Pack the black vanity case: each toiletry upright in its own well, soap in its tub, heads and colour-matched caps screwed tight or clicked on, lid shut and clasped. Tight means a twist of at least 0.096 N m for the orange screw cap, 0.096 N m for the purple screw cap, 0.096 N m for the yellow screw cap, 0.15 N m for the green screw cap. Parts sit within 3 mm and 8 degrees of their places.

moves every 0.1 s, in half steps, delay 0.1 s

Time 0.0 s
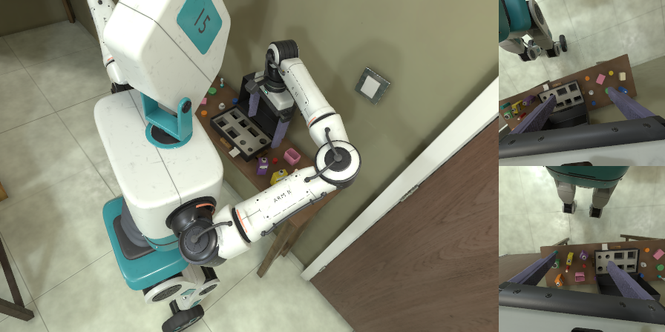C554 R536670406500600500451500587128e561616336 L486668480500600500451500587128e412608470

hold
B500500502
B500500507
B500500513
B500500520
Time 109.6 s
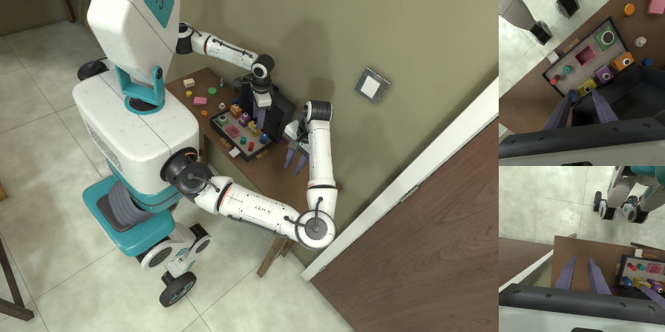C554 R564698389500600500434500575029e560655318 L540718459509600502479500598050e465654488

L418508570499492504500
L418510570499492504500
L418510570499492504500e419504553
L419508571499490504500e417502546
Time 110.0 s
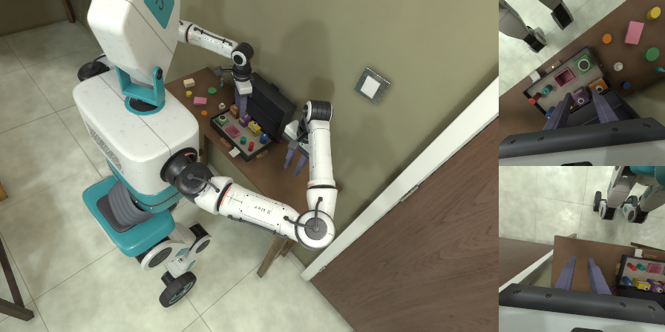C554 R564698389500600500434500575029e560655318 L521720476508600502473500596050e448654502

L421508572499490504500e417504538
L422510573499490504500e421506531
L424510575499490504500e420506525
L425508576499490504500
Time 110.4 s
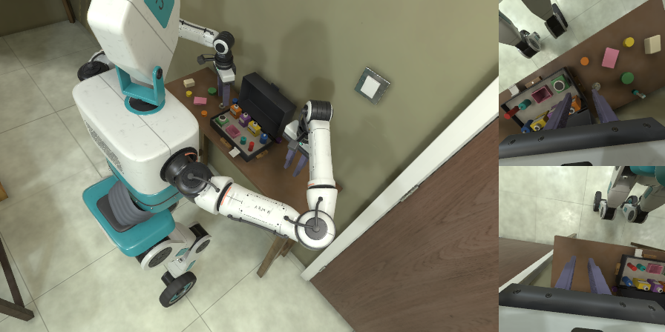C554 R564698389500600500434500575029e560655318 L503721492506600502466500594050e430655511

L427508577499492504500
L430508577499492504500
L430508580499490504500
L432508581499490504500
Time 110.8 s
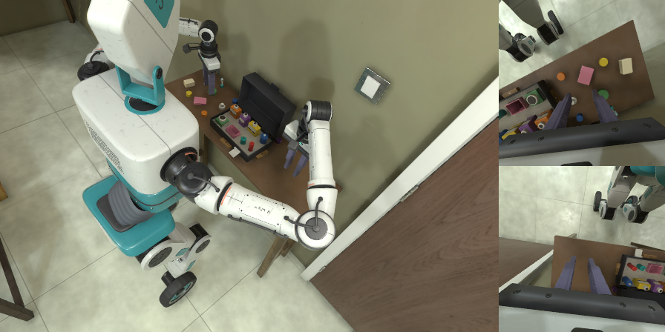C554 R564698389500600500434500575029e560655318 L487723509503600501459501591050e412658515

L432508581500492503500e440500498
L432508581500494503500
L434510578500494503500
L446524564500494503500
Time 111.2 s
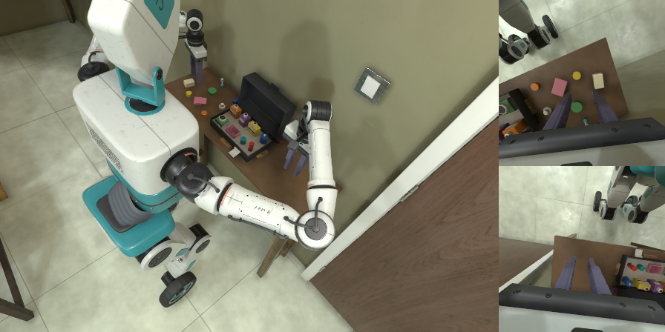C554 R564698389500600500434500575029e560655318 L473725525501600500454501589050e398659515

L459538547
L480542525
L494536508
L499520502
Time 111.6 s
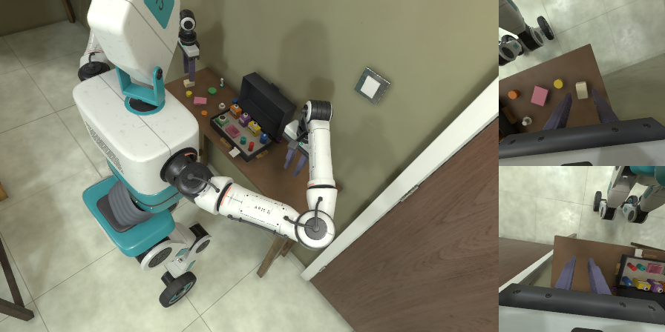C554 R564698389500600500434500575029e560655318 L464732535500600500452501588050e392662514

L500506500
hold
hold
hold
L500510500500498500500
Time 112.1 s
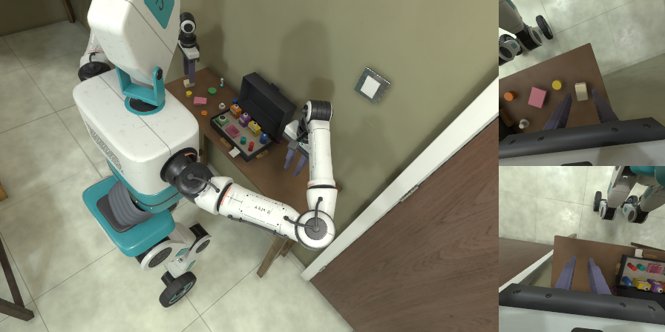C554 R564698389500600500434500575029e560655318 L464734535500600500452500588050e392663514

L500520500500496500500
L500524500
L500520500
L500512500
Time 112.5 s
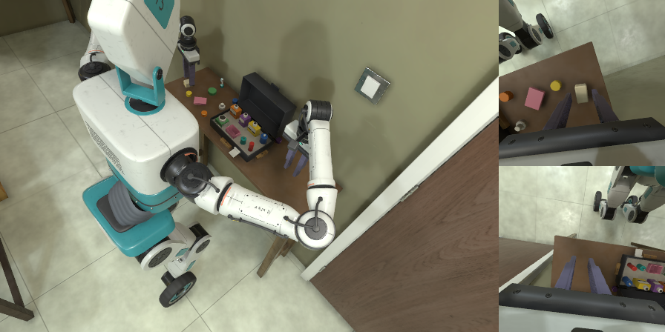C554 R564698389500600500434500575029e560655318 L464738535500600500451500587050e392664514

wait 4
L500500500500500500460
L500500500500500500460
L500500500500500500460
hold
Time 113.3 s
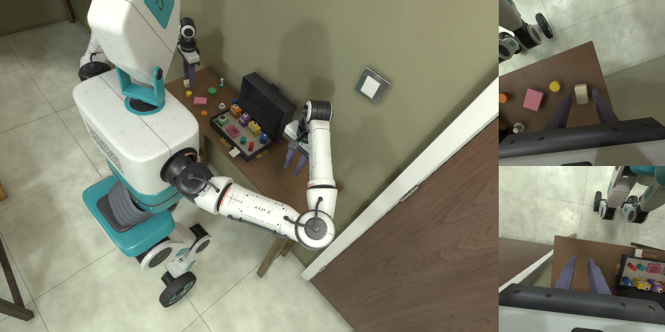C554 R564698389500600500434500575029e560655318 L464739535500600500451500587050e392665514

L500500500500500500460
L500500500500500500490
L500500500500500500490
L500500500500500500490
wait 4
L500484500
L503468497500502500500
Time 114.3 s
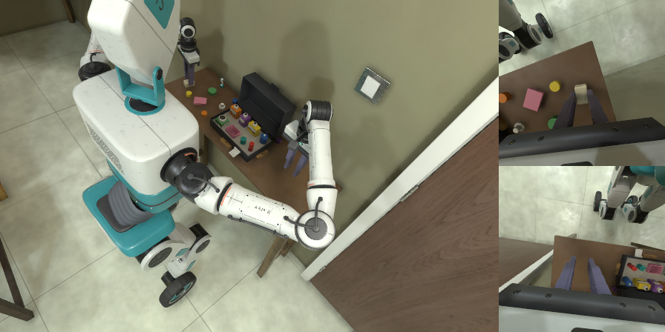C554 R564698389500600500434500575029e560655318 L464739535500600500451500587029e392665514

L512452482500506500500e507478501
L526446465500514500500
L542460442499524502500
L553478422499534502500
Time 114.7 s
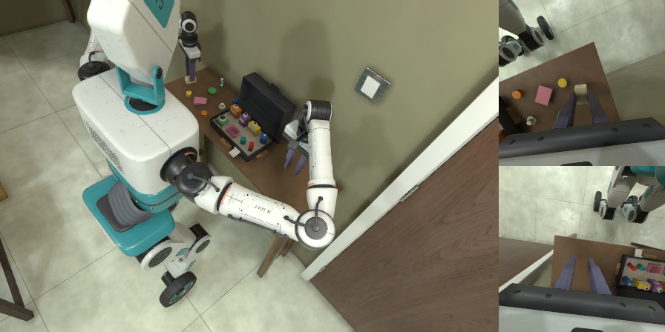C554 R564698389500600500434500575029e560654318 L466732532500600500454500589029e394661514

L558484416500540500500
L559486414498544499500e557488503
L559486414498550499500e560484499
L559486414498552499500
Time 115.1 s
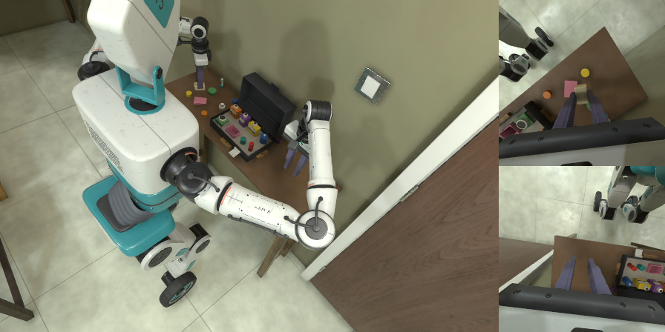C554 R564698389500600500434500575029e560654318 L480726513500600500483500599029e405659515

L561486413500552500500
L561486415500554500500
L559486414498554499500
L559486414498552499500e579488479
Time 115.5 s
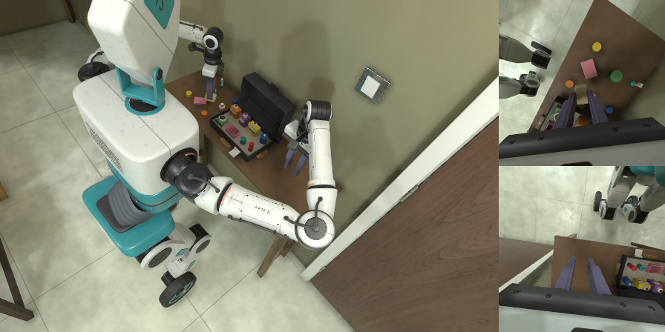C554 R564698389500600500434500575029e560655318 L493723494500600500524500597029e421657514

L559486414498550499500e577488475
L559486414498546499500e580490467
L558488416500540500500e576492464
L557490420501536498500e575494458
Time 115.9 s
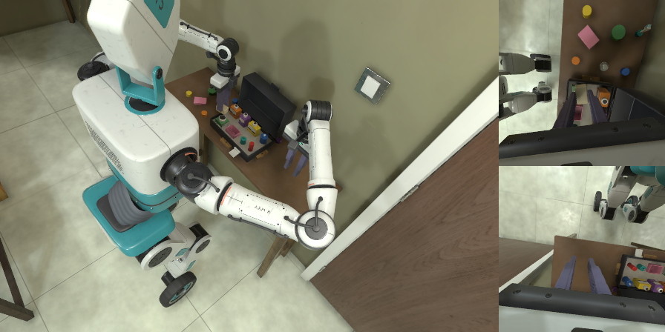C554 R564698389500600500434500575029e560655318 L506720475499600499559501581029e439655508

L547506433500528497500e560504464
L533524452498518499500e541514474
L517536475e520516488
L506536492
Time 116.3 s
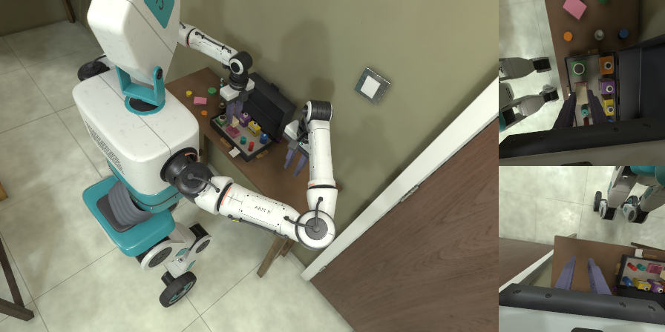C554 R564698389500600500434500575029e560655318 L516720461499600500574500567029e453655500

L501520498
hold
hold
L500500500
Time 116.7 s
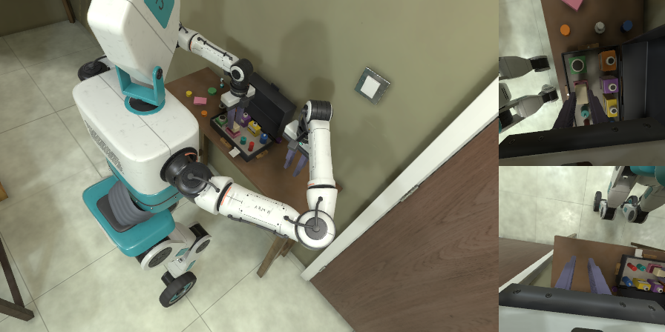C554 R564698389500600500434500575029e560655318 L517726460500600499575501566029e454657499

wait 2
L500502500
L500508500
L500512500
L498512499501502498500
L498510499
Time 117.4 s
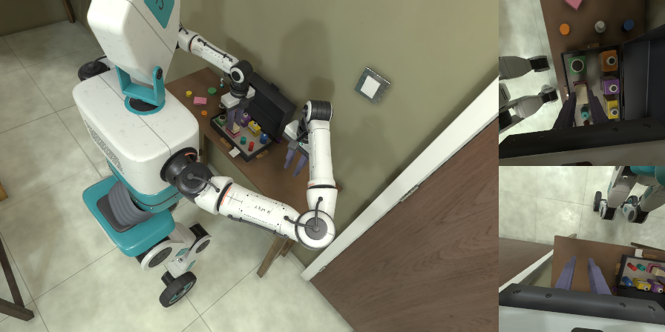C554 R564698389500600500434500575029e560655318 L517728460500600500575500566029e454658499

L500510500500500500500
L502510501
L500510500
L500510500
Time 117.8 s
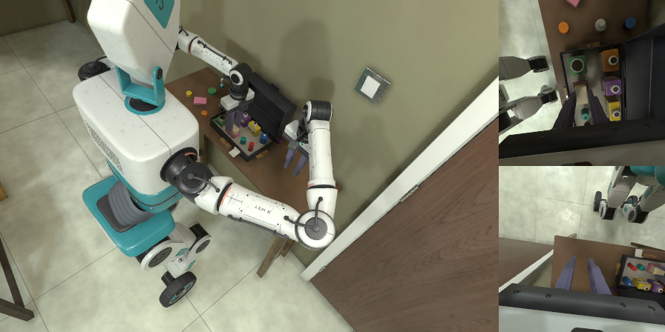C554 R564698389500600500434500575029e560655318 L517730460500600500576500565029e454659500

L500512500
L500512500
L500512500
hold
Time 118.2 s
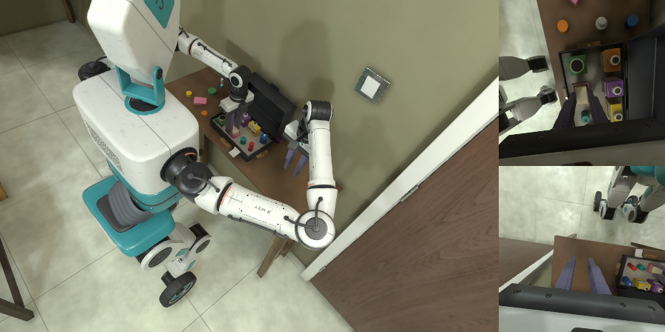C554 R564698389500600500434500575029e560655318 L517732460500600500576500565029e454661500

L500502500
hold
hold
L500500500500500500510
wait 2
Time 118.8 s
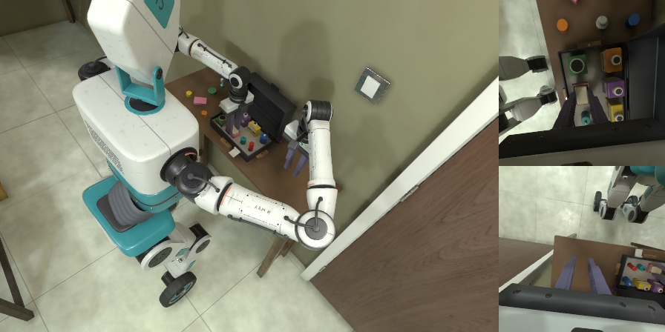C554 R564698389500600500434500575029e560655318 L517733459500600500576500565029e454661500

hold
L500496500
L500488500
L500476500
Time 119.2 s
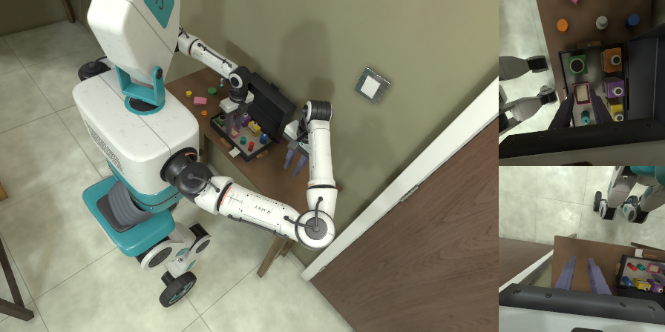C554 R564698389500600500434500575029e560655318 L517733459500600500576500565039e454661500

L500464500
L500460500
L500468500
L500480500
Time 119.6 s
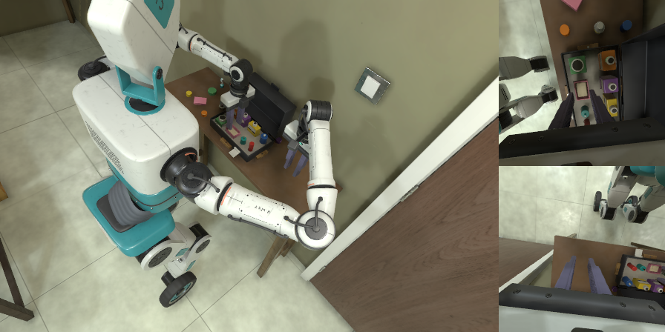C554 R564698389500600500434500575029e560655318 L517725460500600500576500565039e453658500

L500490500
hold
hold
L499486502500500500537
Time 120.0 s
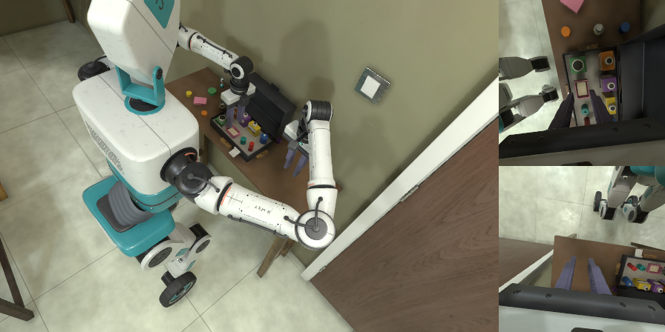C554 R564698389500600500434500575029e560655318 L517723460500600500576500565039e453657499

L496472505500496500500
L484474520500480500500e481480510
L470486537500462500500e464484522
L459500554500440500500e448496532
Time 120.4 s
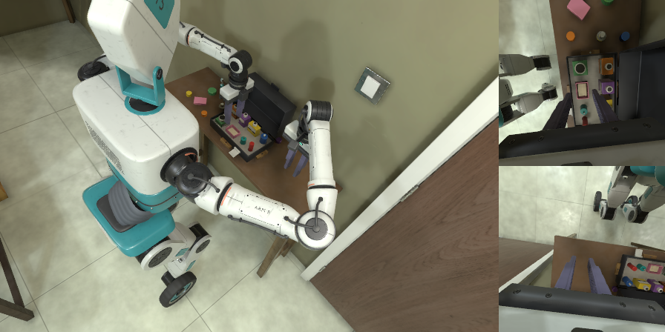C554 R564698389500600500434500575029e560655318 L515719462500600500568500573062e451654500

L452512562499422502500e437502536
L451516561499412502500e438502532
L455514556500410500500e443502526
L457512553500410500500e447502521
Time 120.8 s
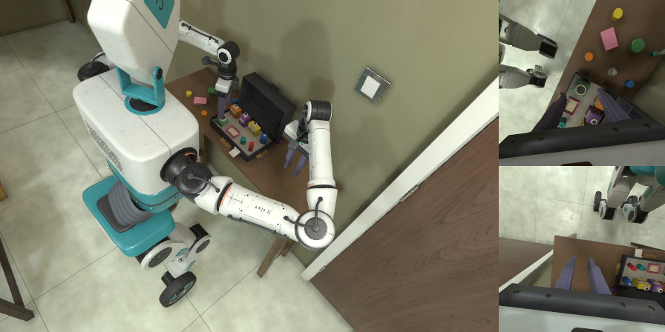C554 R564698389500600500434500575029e560655318 L505721475500600500515500599076e438654508

L460510553499410502500e446500518
L460512553499410502500
L460512553500410500500
L457512553502410501500
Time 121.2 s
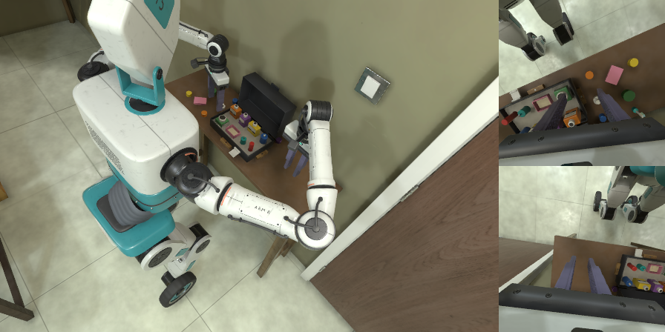C554 R564698389500600500434500575029e560655318 L497723486501600500456501590076e426654512

L456512554499410502500
L455514559499410502500e442500507
L452518562500414500500
L457530553500430500500
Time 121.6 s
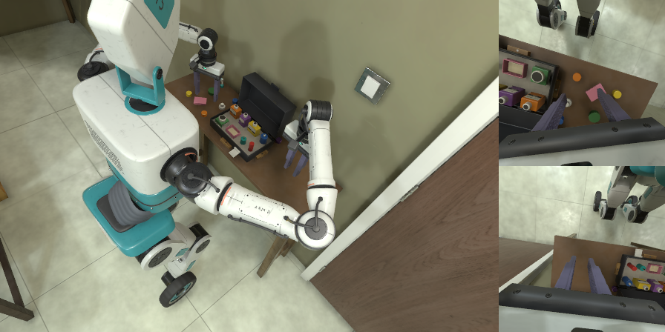C554 R564698389500600500434500575029e560655318 L486726500500600500406500533076e413656514

L467546540500450500500
L483544525502472501500
L495536509
L499520502
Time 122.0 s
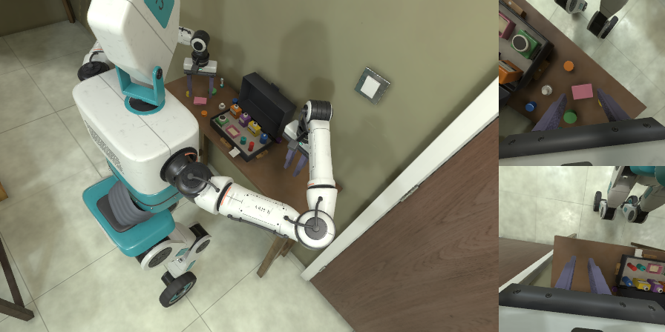C554 R564698389500600500434500575029e560655318 L480735507500600500400500501076e405659515

hold
hold
hold
hold
L498512499
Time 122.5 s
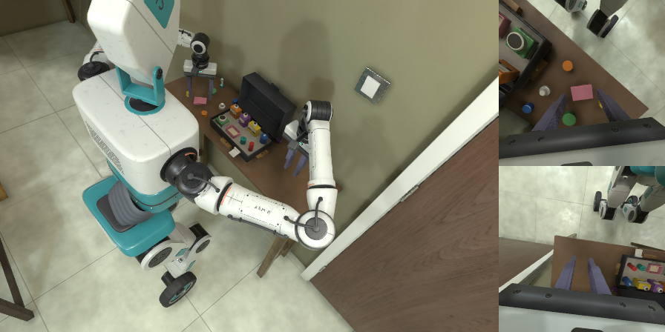C554 R564698389500600500434500575029e560655318 L479737507500600500400500502076e405660515

L498522499
L498526499
L500524500
L500516500
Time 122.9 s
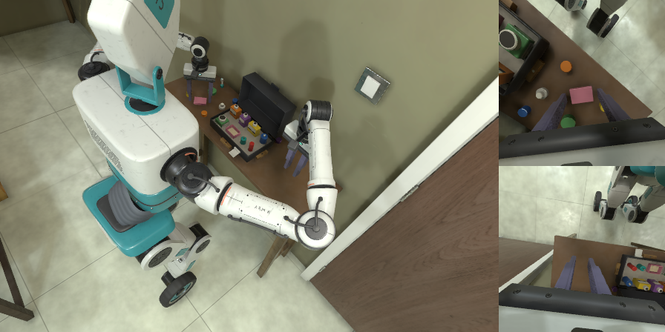C554 R564698389500600500434500575029e560655318 L479741507500600500400500502076e405662515

hold
hold
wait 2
L500500500499500502460
L500500500499500502460
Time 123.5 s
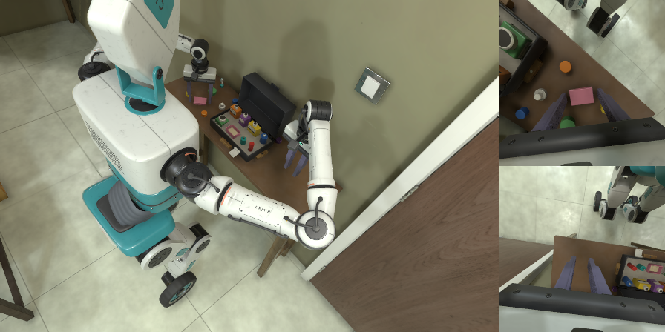C554 R564698389500600500434500575029e560655318 L479743507500600500400500502076e405663515

L500500500498500499460
hold
L500500500500500500460
L500500500500500500490
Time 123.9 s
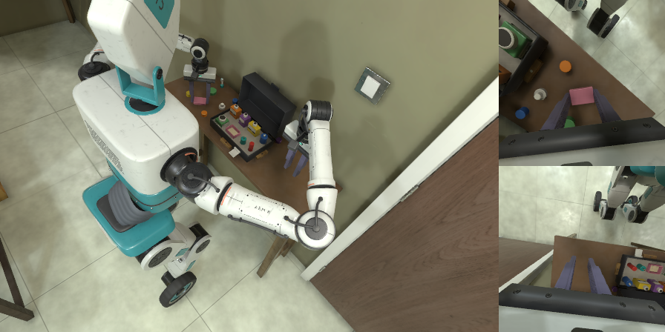C554 R564698389500600500434500575029e560655318 L479743507500600500400500502055e405663515

L500500500500500500490
L500500500500500500490
hold
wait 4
L500486500
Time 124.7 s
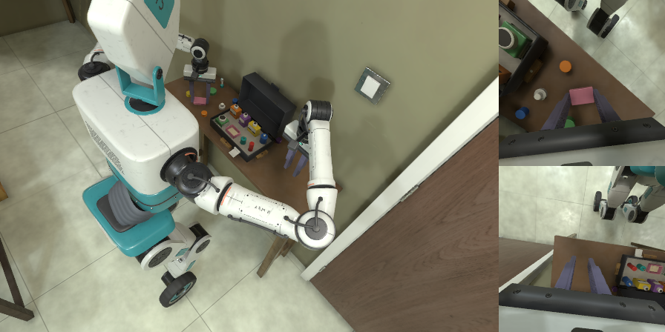C554 R564698389500600500434500575029e560655318 L479743507500600500400500502055e405663515

L501466498
L503442497e501474498
L506426492e505462497
L521428474500510500500e524464496
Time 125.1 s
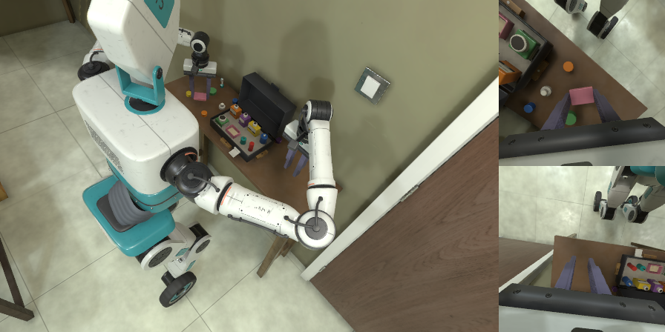C554 R564698389500600500434500575029e560654318 L480733506500600500400500502055e405660515

L539444452500522500500e547478497
L553470435500532500500e566484495
L559494424499540502500
L563502422500544500500
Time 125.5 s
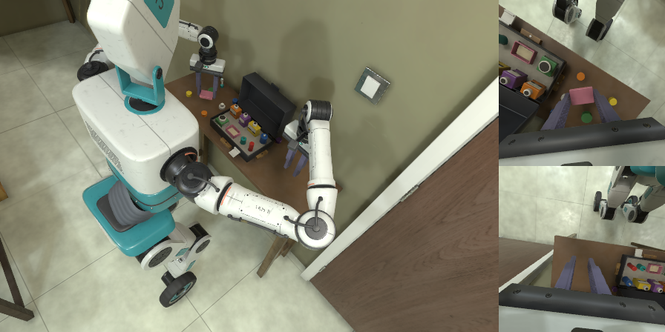C554 R564698389500600500434500575029e560654318 L489723495500600500402500520055e414654514

L564504421498546499500
L564504421498548499500
L563504420498546499500e581500470
L561506421498542499500e581496463
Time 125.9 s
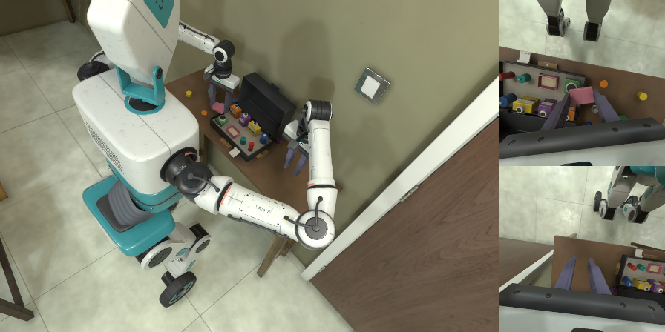C554 R564698389500600500434500575029e560654318 L503724477499600499416500554055e433654510

L560504425501538498500
L552506436501530498500
L540508450498520499500
L523516472
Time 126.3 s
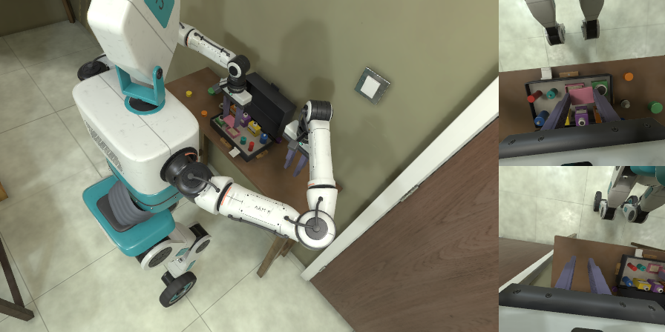C554 R564698389500600500434500575029e560654318 L515725462499600500432499574055e450654501

L509522489500502497500
L503516497
L500506500
hold
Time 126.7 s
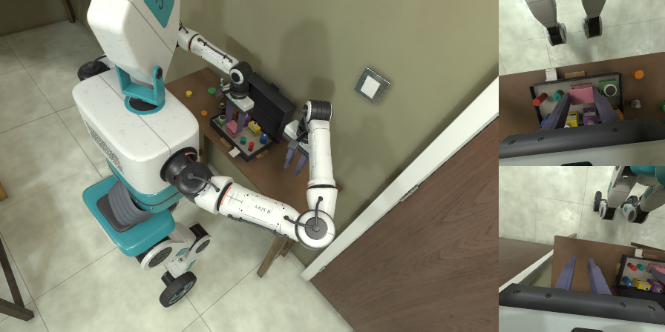C554 R564698389500600500434500575029e560654318 L517729460500600499434501575055e454656499

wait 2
L500502500
L498506499
L498510499
L499512502502502501500
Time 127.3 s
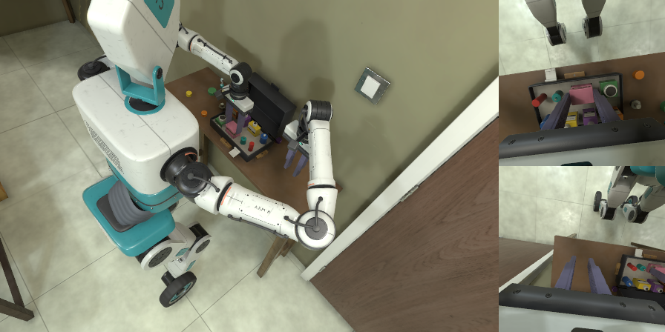C554 R564698389500600500434500575029e560654318 L517730459500600499434500575055e453657499

L500512500
L500512500500500500500
L500512500
L500510500
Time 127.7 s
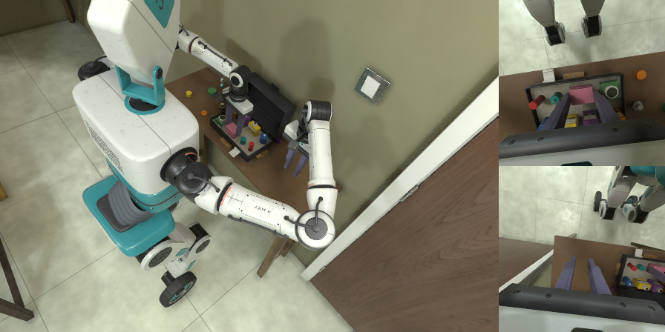C554 R564698389500600500434500575029e560654318 L517732460500600500434500576055e454658499

L500510500
L500516500
L500520500
L498520499
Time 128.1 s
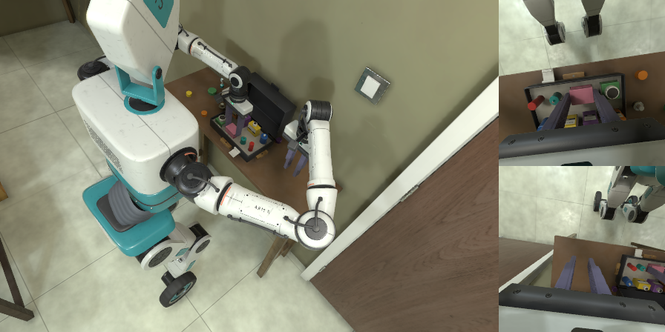C554 R564698389500600500434500575029e560654318 L517733460500600500434500575055e454659499

hold
L498516499
L500512500
L500506500
L498502499
hold
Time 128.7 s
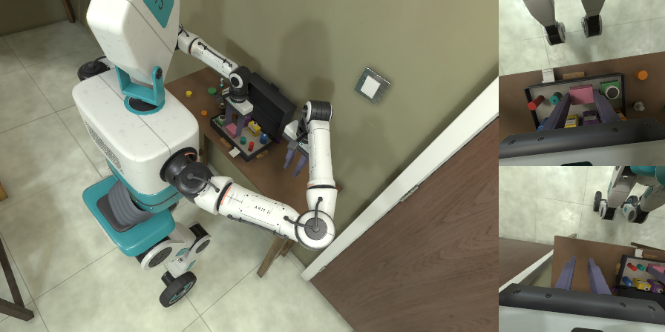C554 R564698389500600500434500575029e560655318 L517733460500600500434500575055e454659499

L500502500
hold
hold
L500502500500500500510
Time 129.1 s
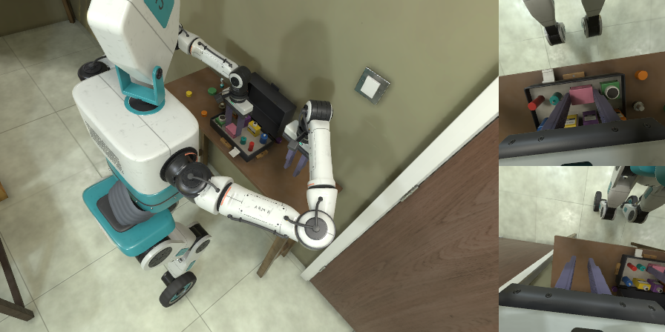C554 R564698389500600500434500575029e560655318 L517733460500600500434500576055e454659499

hold
hold
hold
hold
hold
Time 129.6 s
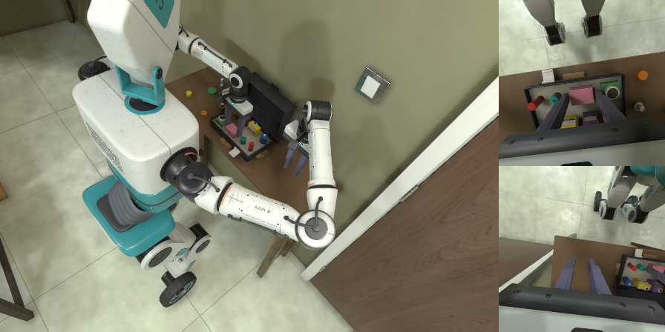C554 R564698389500600500434500575029e560654318 L517733460500600500434500575065e454659499

L500482500e498484499
L497466503
L486456517
L473458537
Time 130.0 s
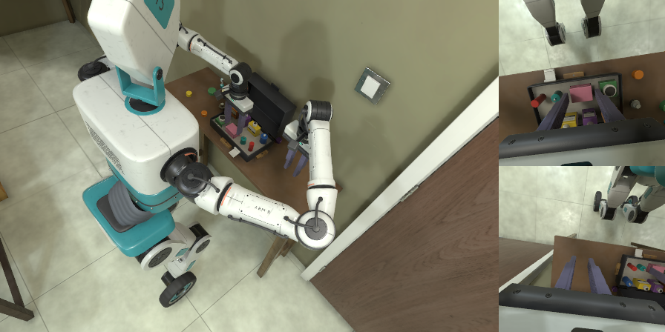C554 R564698389500600500434500575029e560655318 L517730460500600500434500575065e453656499

L454476560
L441496579
L441506589e419500540
L447508594
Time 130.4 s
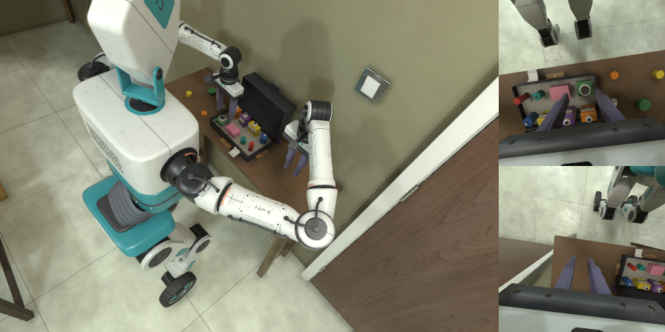C554 R564698389500600500434500575029e560655318 L506724475500600499434500576065e441655507

L455506597
L461510602
L471508605
L480508605
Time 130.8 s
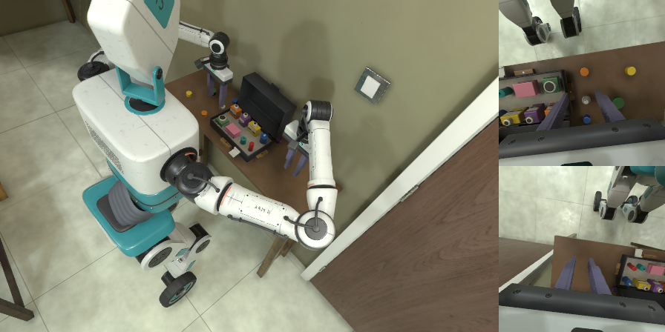C554 R564698389500600500434500575029e560655318 L496726497500600499435501576065e424656513

L484506605e473500504
L485510604
L489522586
L492538563
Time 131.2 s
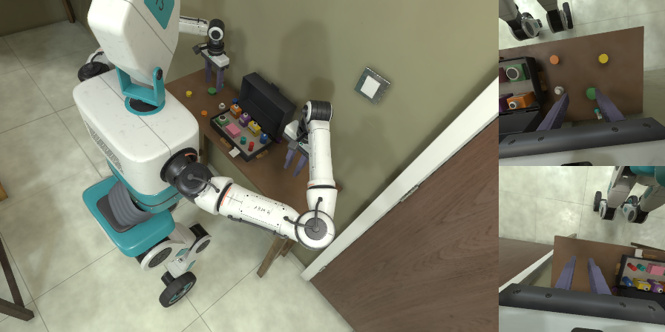C554 R564698389500600500434500575029e560655318 L493728519500600499434501576065e418658514

L497542536503500500500
L500536513
L502522501
hold
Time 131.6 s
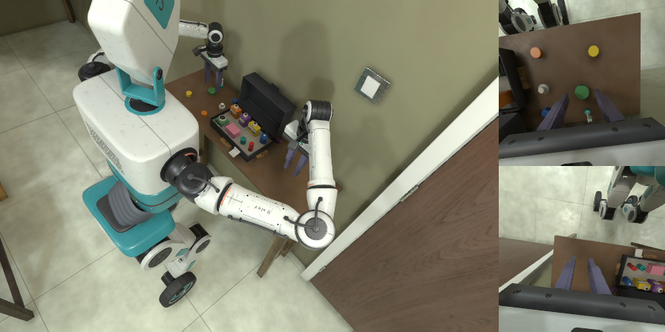C554 R564698389500600500434500575029e560655318 L492736526499600499435500576065e418662514

hold
hold
hold
L500512500500500500495
L500524500
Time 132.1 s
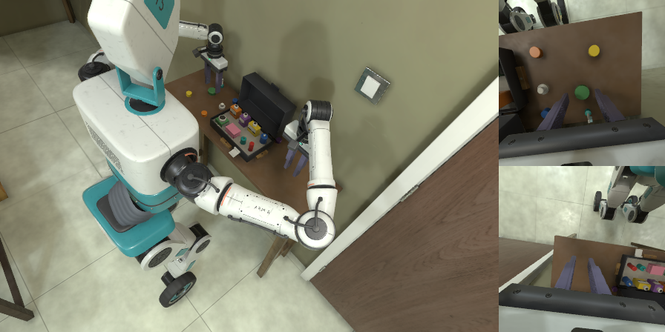C554 R564698389500600500434500575029e560655318 L492737526500600500435500576065e418662514

L500530497
L500528500
L500518500
hold
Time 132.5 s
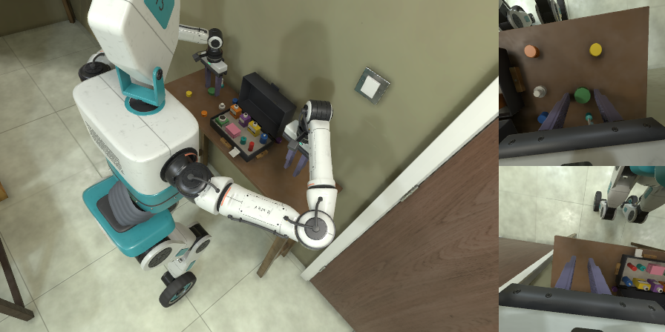C554 R564698389500600500434500575029e560655318 L492742525499600500435500576060e419665515

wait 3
L500500500500500500460
L500500500500500500460
L500500500500500500460
hold
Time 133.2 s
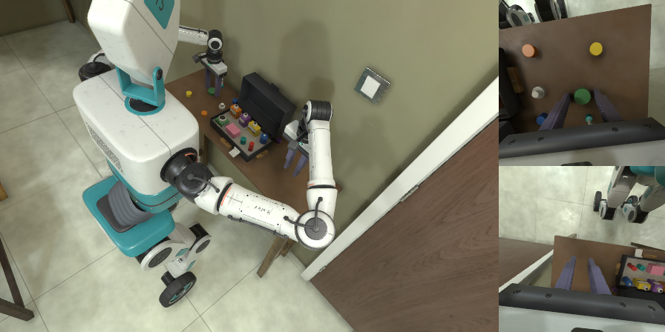C554 R564698389500600500434500575029e560655318 L492743526500600500435500576060e419665515

L500500500500500500460
L500500500500500500490
L500500500500500500490
L500500500500500500490
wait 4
L500486500
L499470494500498500500
